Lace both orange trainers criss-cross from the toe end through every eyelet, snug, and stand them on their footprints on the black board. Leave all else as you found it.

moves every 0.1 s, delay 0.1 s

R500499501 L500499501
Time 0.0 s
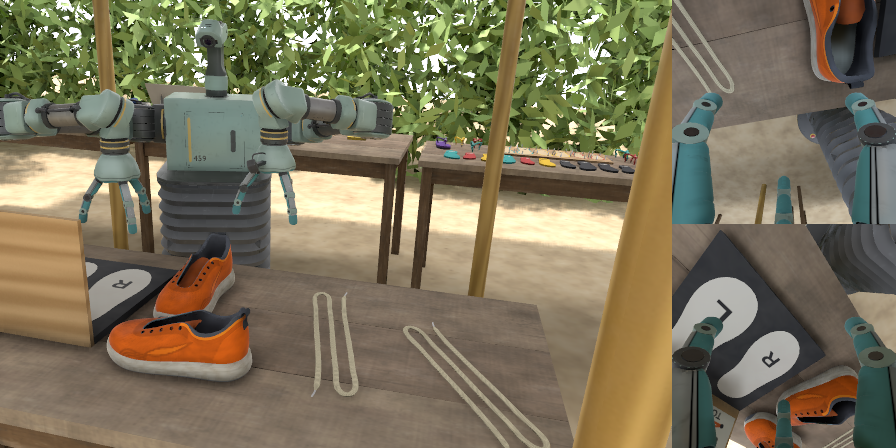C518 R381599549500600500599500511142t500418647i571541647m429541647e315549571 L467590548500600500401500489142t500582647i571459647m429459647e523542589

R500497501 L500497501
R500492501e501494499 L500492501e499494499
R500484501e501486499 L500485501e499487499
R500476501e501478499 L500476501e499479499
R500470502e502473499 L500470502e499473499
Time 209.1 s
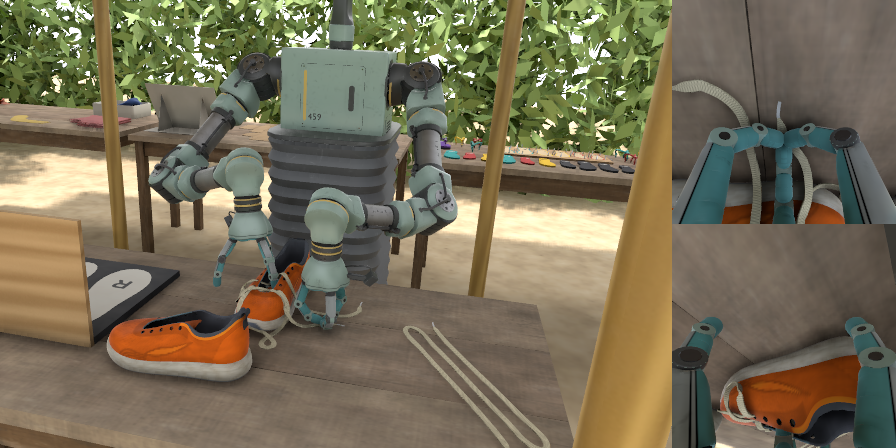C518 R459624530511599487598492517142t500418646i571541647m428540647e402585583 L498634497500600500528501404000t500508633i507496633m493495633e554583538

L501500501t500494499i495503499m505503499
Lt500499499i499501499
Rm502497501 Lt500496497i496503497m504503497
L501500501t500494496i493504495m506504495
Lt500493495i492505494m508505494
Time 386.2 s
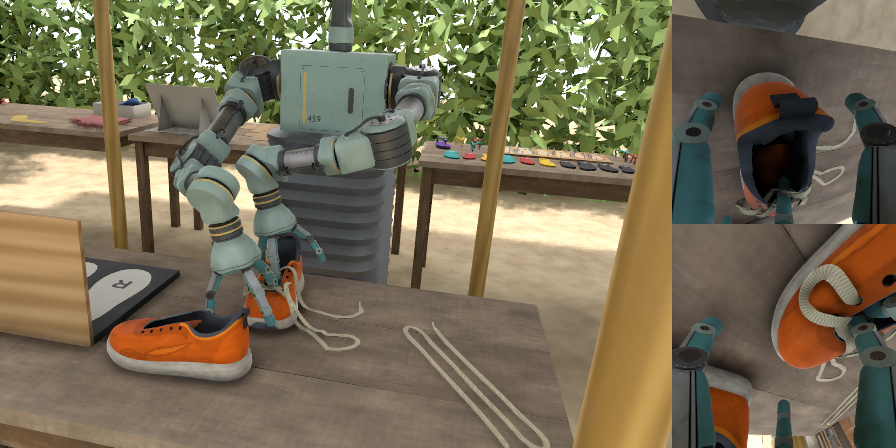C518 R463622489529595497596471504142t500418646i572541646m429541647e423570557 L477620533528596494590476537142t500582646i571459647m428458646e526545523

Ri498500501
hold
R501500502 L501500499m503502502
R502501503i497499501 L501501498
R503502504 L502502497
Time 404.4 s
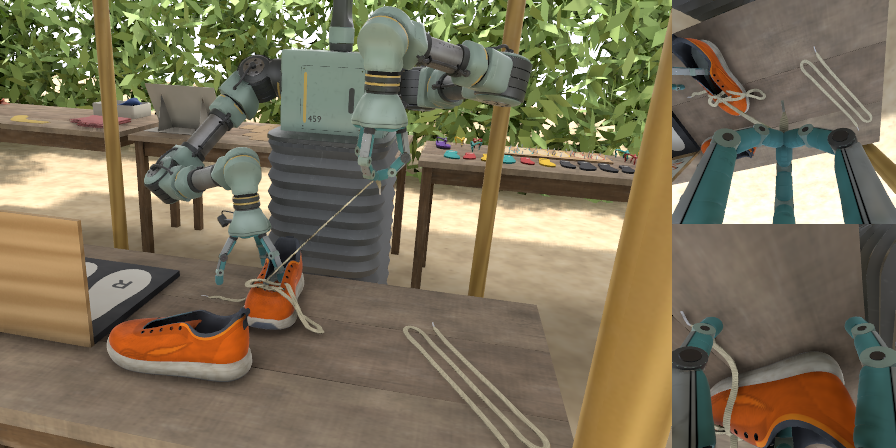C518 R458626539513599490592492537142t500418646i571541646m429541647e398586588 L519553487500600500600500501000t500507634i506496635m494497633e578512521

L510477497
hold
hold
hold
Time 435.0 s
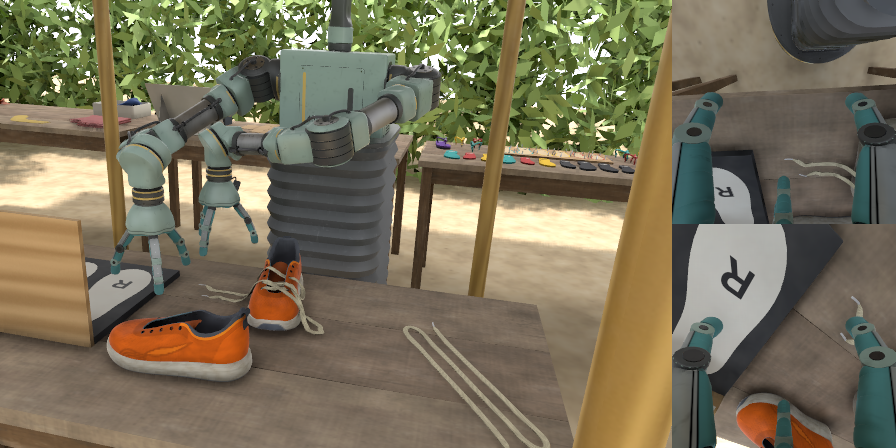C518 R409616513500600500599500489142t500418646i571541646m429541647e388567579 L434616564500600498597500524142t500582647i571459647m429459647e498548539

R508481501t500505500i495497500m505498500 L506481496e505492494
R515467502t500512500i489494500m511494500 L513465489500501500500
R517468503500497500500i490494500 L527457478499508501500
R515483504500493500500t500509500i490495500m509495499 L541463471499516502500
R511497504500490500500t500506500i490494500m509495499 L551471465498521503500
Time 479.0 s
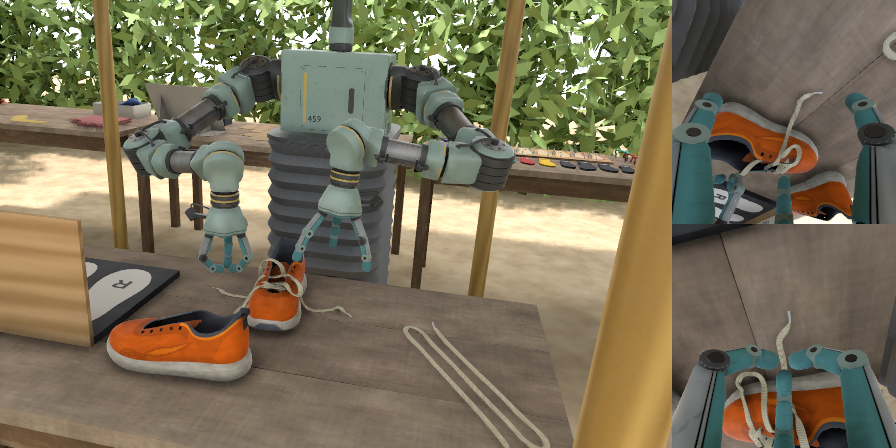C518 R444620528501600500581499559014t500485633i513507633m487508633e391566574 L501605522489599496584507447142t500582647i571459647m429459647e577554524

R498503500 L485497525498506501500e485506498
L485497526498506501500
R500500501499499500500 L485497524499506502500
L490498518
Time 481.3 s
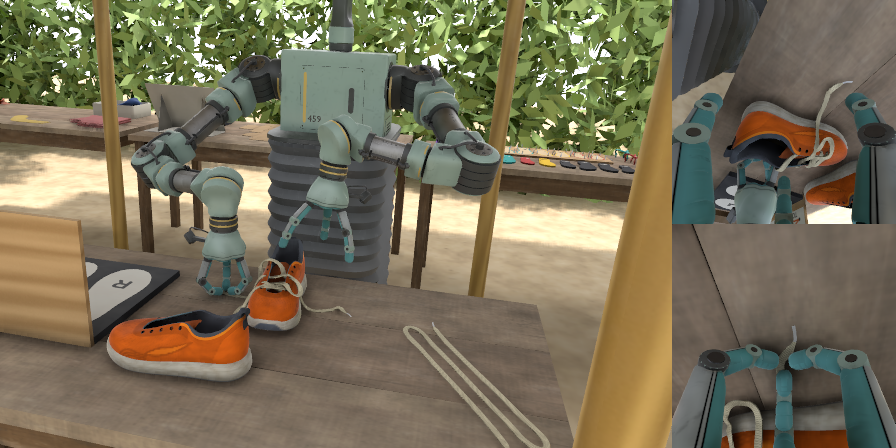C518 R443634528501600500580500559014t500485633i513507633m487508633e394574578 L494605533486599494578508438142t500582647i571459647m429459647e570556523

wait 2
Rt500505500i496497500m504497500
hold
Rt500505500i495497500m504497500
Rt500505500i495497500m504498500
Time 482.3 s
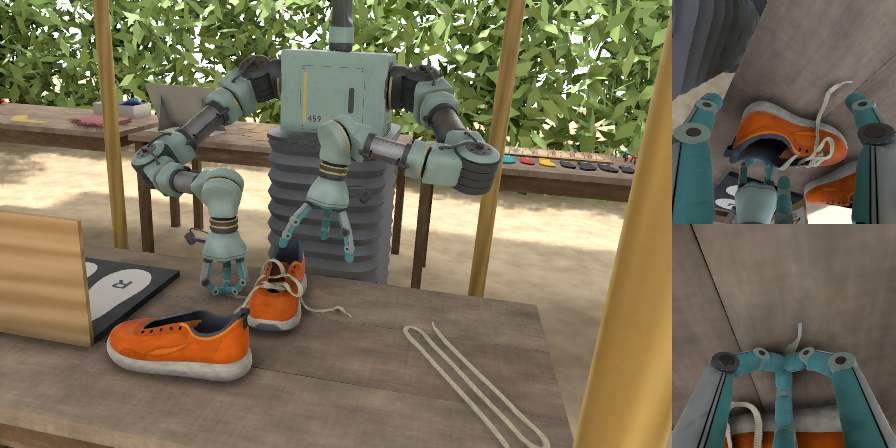C518 R443634528501600500580500559000t500493634i506504634m493504633e394574578 L494605533486599494578508438142t500582647i571459647m429459647e570556523

R500500501t500503498i496497497m503498498
Rt500506496i492495494m506497495
R500500501t500507495i491495493m507496494
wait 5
R500486500500505500500
R499472498500510500500
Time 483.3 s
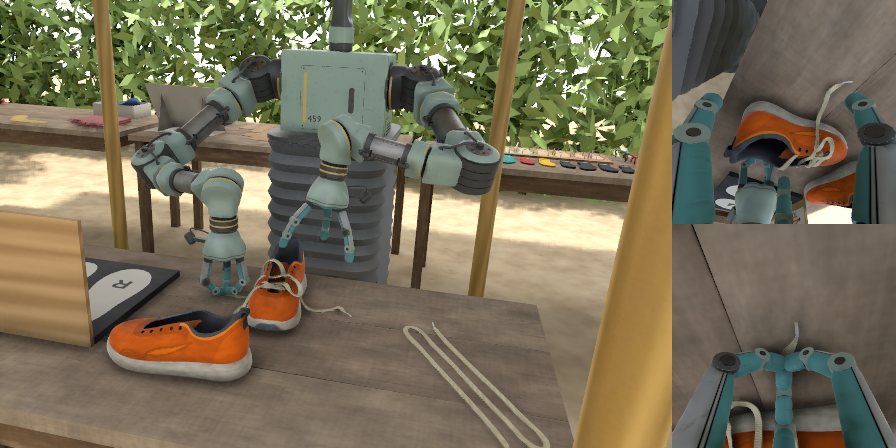C518 R443634528501600500580500559000t500493634i506504635m494503633e394574578 L494605533486599494578508438142t500582647i571459647m429459647e570556523

R496455491500514500500
R492447486501515501500
R490440479501515500500
R489436476500515500500
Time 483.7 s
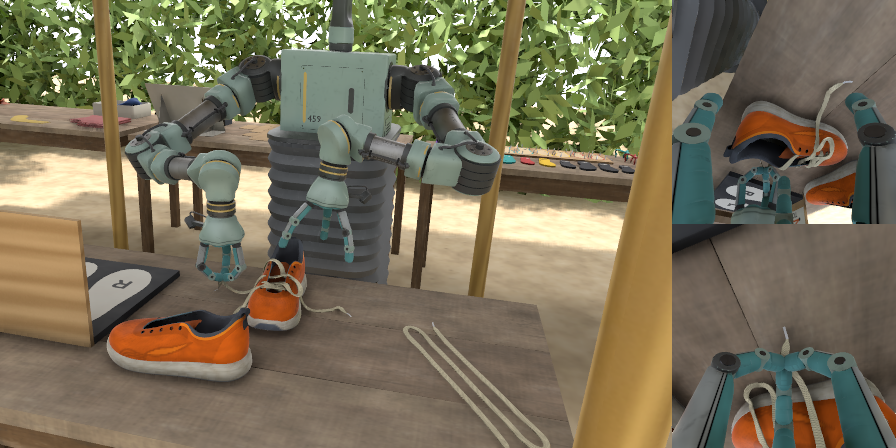C518 R442622525500600500588500548000t500493634i506504635m494503633e392566574 L494605533486599494578508438142t500582647i571459647m429459647e570556523

R489435475500515500500
R488434475500515500500e500451480
R488434475500515500500e502451482
R488435475500515500500e505452483 L501501501
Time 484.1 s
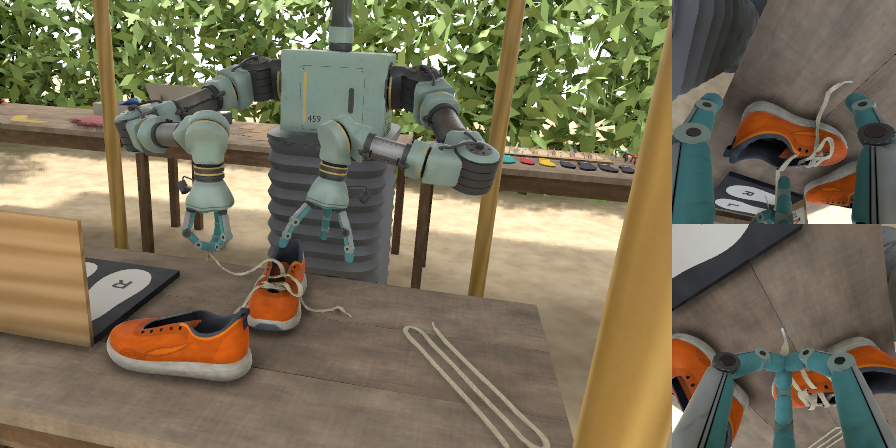C518 R438601517500600500595500532000t500493634i506504635m494503633e389549568 L494605533486599494578508438142t500582647i571459647m429459647e570556523

R489439477500515500500e507456485 L501515501
R490446481500514500500e507459488 L501529501
R492458487500514500500e505466492 L501534502
R493468493500514501500e503474496 L500529501e501521508
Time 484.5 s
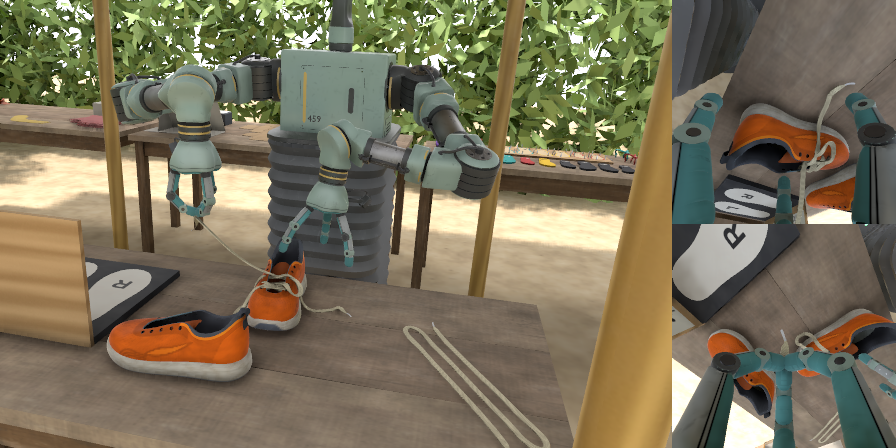C518 R434581509501600500599499515000t500493634i506504635m494503633e390533563 L494609533486599494578508438142t500582647i571459647m429459647e571559525

R494476498500515501500 L500523501500500500500e501521511
R494478500500515500500 L500520501
R494480501500515500500 L500520502
R494481501500515500500 L501521501
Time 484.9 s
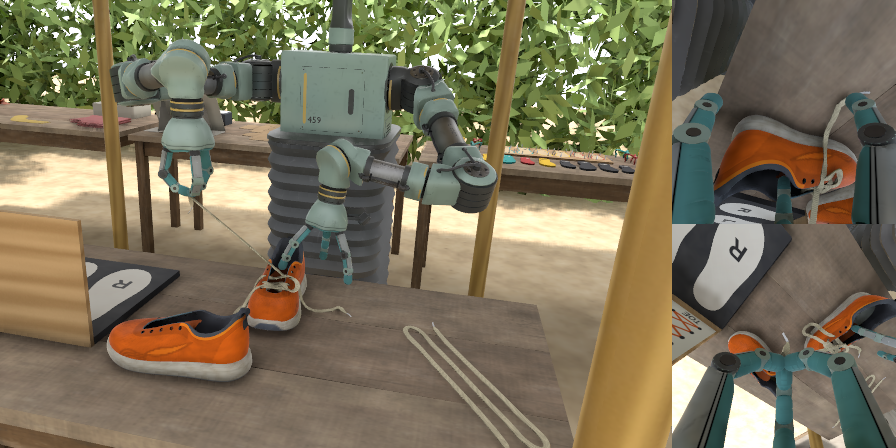C518 R431571506500600500600500498000t500493634i506504635m495503633e390524563 L494618533486599494578508438142t500582647i571459647m429459647e572567528

R494481500500515500500 L500516501
R494480500500515500500 L501511500
R495480500500515500500 L500506501m500501500
R495480500500514500500 L500503501
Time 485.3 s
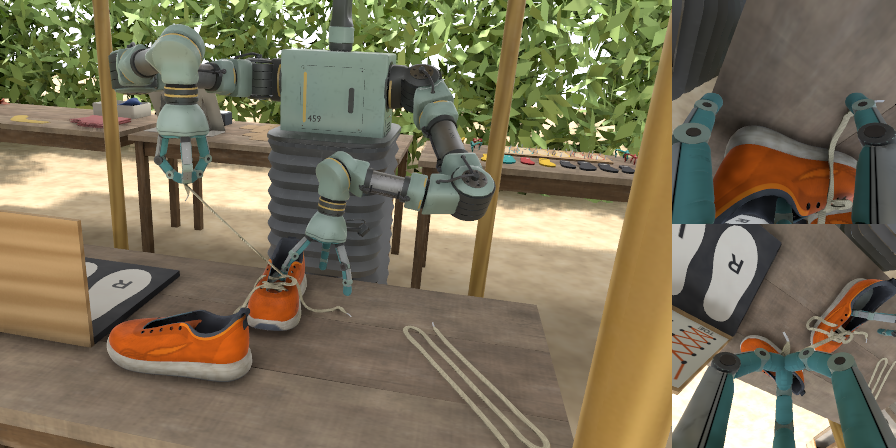C518 R429565506500600500598500480000t500493634i506504635m495503633e389518563 L494624533486599494578508438142t500582647i571459647m429458646e572572531

R495479500500514500500 L500502501
R494480500500514500500
R494480501500515500500 L501501501
R495481501500514500500 L501501500
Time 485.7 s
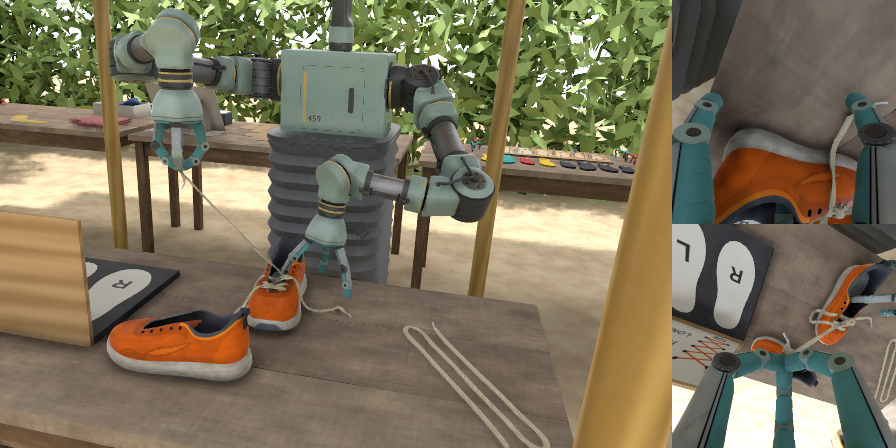C518 R427559506500600500593500464000t500493634i506504635m495503633e389512564 L494625533485599494578508438142t500582647i571459647m429458646e572573532

R497486501500510500500 L501502500m501502501
hold
L500502501
L500503501
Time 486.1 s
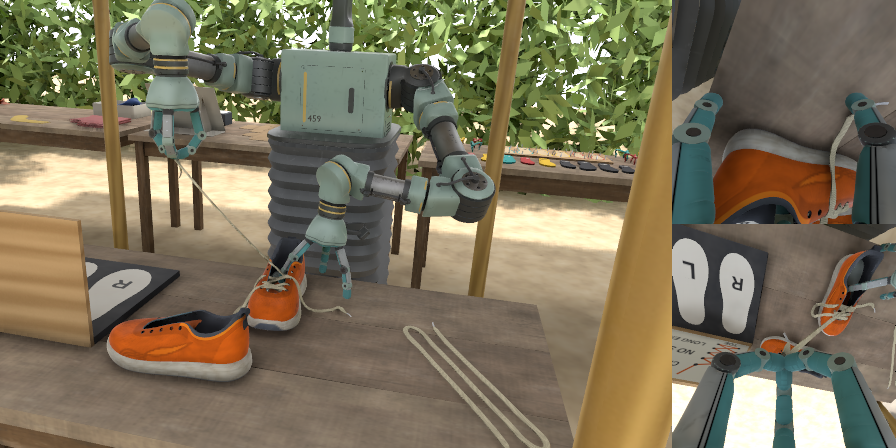C518 R426554506500600500588500452000t500493634i506504635m495503633e389508565 L494626533485599494578508438142t500582647i571459647m428458646e573573532

Lm502503502
hold
hold
Lm503503502
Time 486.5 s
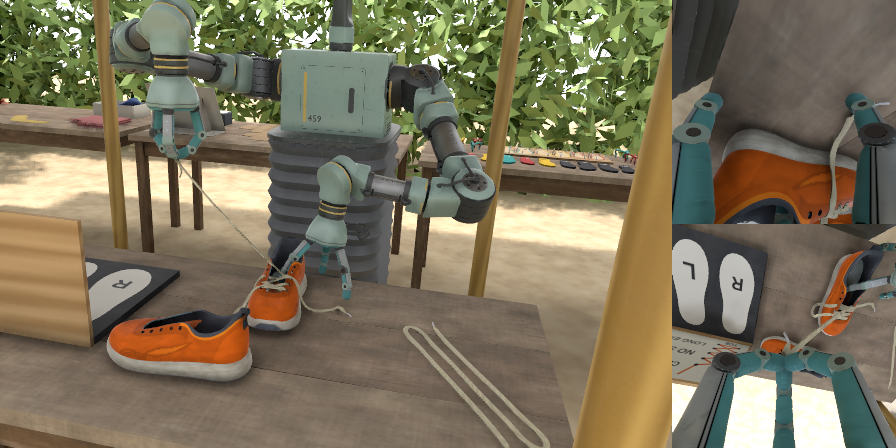C518 R426554506500600500588500452000t500493634i506504635m495503633e390508565 L494626533484598493578509438142t500582647i571459647m428458646e573573533

R499498500
R498496500
R497495500 Lm503503502
R497494501
R496495501 Lm504504502
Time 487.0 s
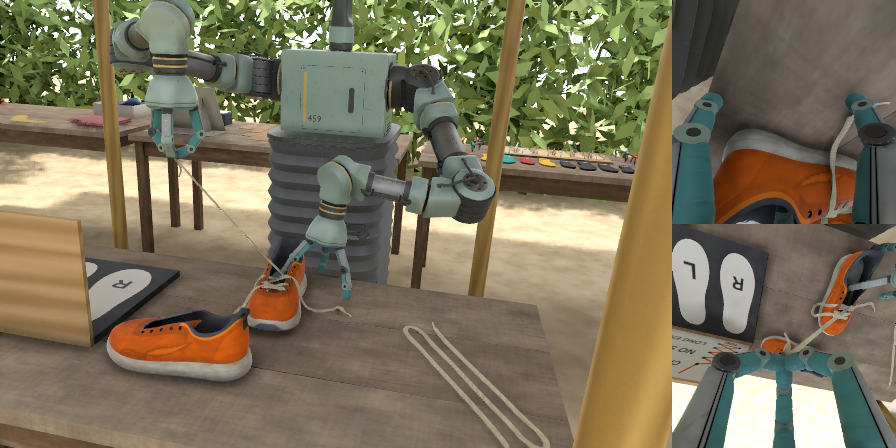C518 R425553506500600500588500452000t500493634i506504635m495503633e390507565 L494626533484598493578509438142t500582647i571459647m428458647e573573533

R496494501 Lm504504501
R496495500
R497494500
R497495500
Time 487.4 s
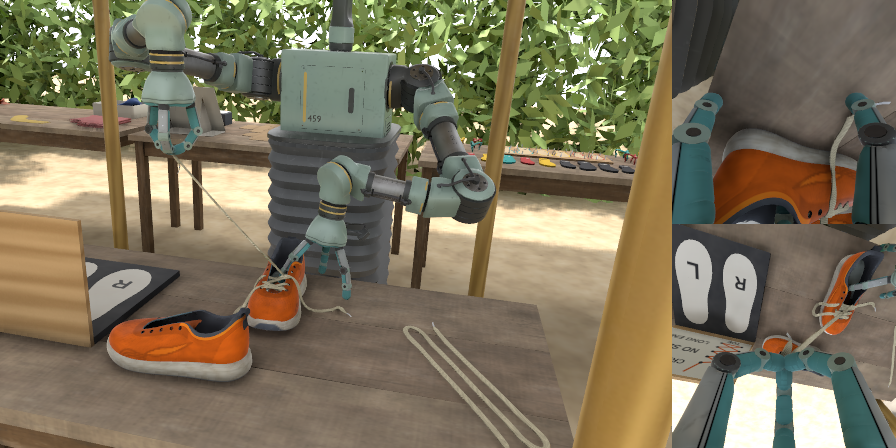C518 R424552506500600500588500452000t500493634i506504635m495503633e389507566 L494626533484598493578509438142t500582647i571459647m429459646e573573533

R497494501
R497494501 Lm504504503
R500499501 L500499501500500500500
hold
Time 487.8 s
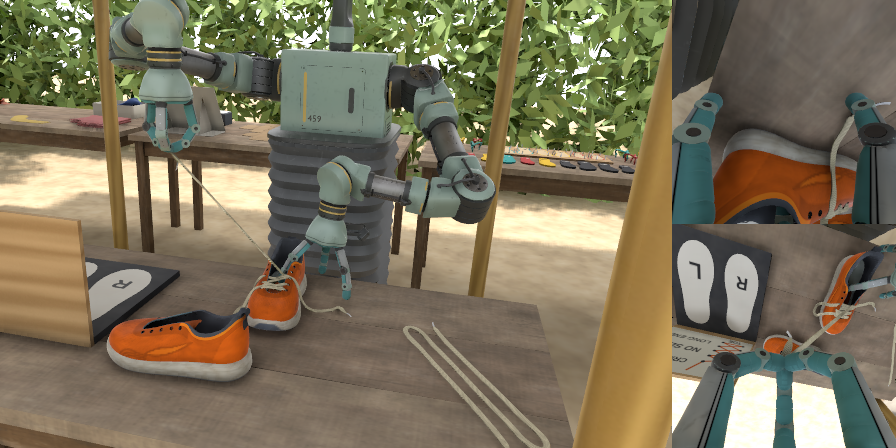C518 R423551506500600500588500452000t500493634i506504635m495504633e389506566 L494626533484598493578509438142t500582647i571459647m428458645e573574533

R502501501 Lm506505503
hold
hold
Lm505503502
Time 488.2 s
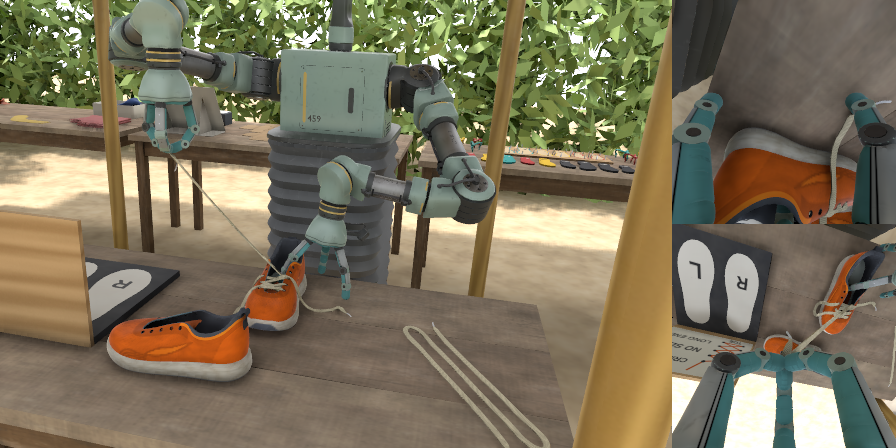C518 R423551505500600500588500452000t500493634i506504635m495504633e389506566 L493626533483598493578509438142t500582647i571459647m428459647e573574533

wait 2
Lm506503502
hold
R501513503500509500500 L502495501
R501533505501521499500 L502487501
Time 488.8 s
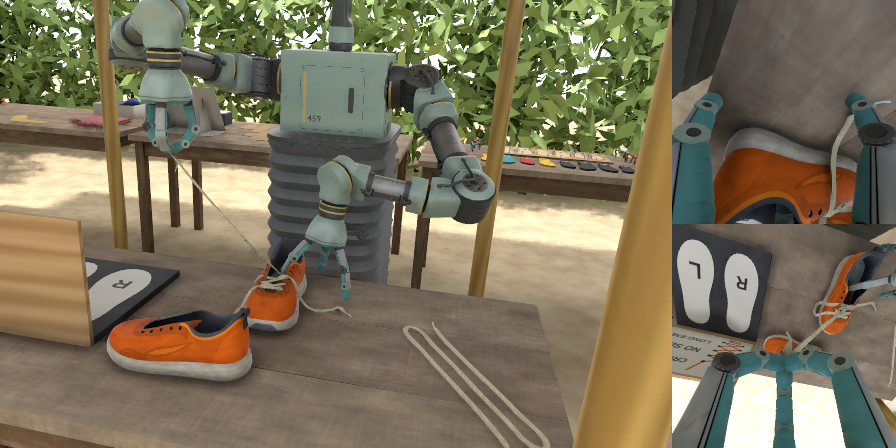C518 R423551506500600500588500452000t500493634i506504635m495504633e389506566 L493626533483598493578509438142t500582647i571459647m429459646e573574533

R501552506501531498500 L501481501
R501560507501536498500 L500477501
R503562507501537498500 L500471501m503501502
R506560508502537498500 L501462501m502501501
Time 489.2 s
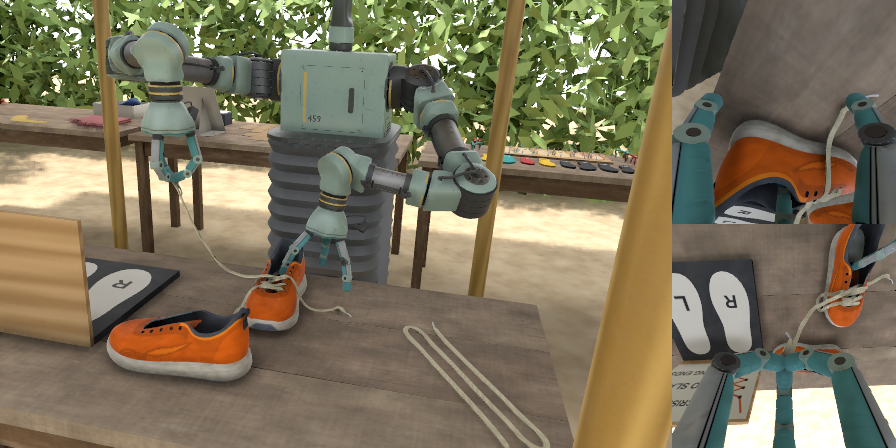C518 R423568507502600501566499425000t500493634i506504635m495503633e386513567 L494620533484598493578509438142t500582647i571459647m432461648e573570530

R512557509502537498500 L501454501m501500501
R519553510502537498500 L501451502m499499500e496461482
R529548511502537498500 L499460515501496498500m497498499e487466484
R537542512503537498500 L498474533502490496500m497498498
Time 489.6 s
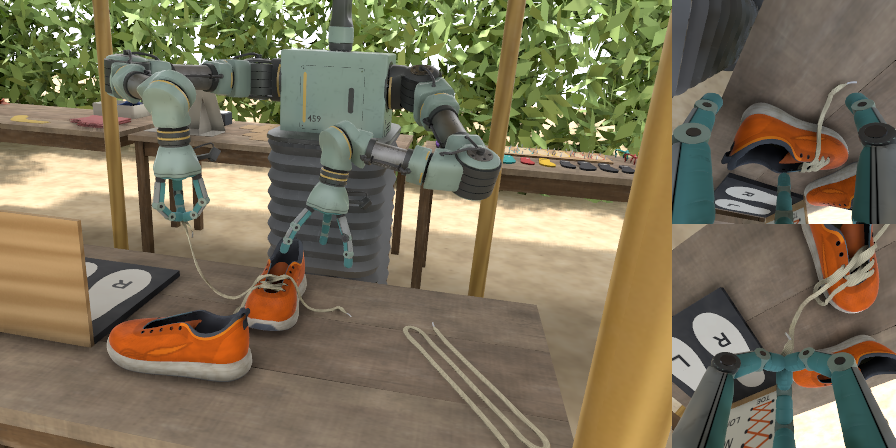C518 R427588510505600502528500404000t500493634i506504635m495503633e385522567 L494605533484598493578509438142t500582647i571459647m432461648e572558525

R545535514503537498500 L496487549504485494500
R550527514503537498500 L496493555504483493500
R555520515503537498500 L497496545503487494500
R557513515503537499500e527503480 L499497527502492496500
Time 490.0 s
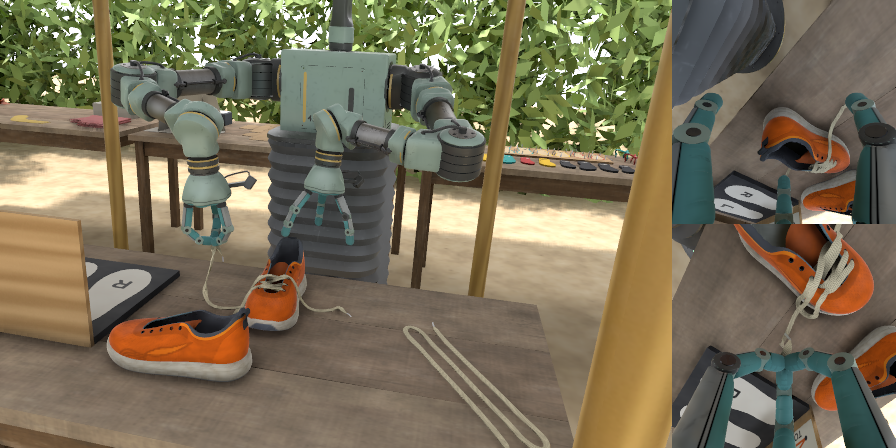C518 R443600513508600503486504401000t500493634i506504635m495503633e389527563 L493601548491599495587505452142t500582647i571459647m430459647e562548520

R546506512503529499500e524502483
R528502507
R511499503
hold
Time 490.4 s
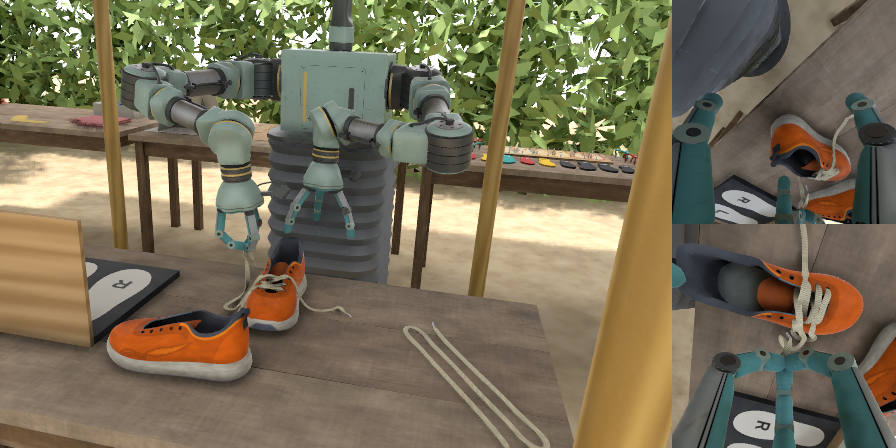C518 R457603516510599503457507410000t500493634i506504635m495503633e397527558 L493600552494600496590503456142t500582647i571459647m429459647e555544519

R499499502500501500500 L499499501
hold
hold
R501498501
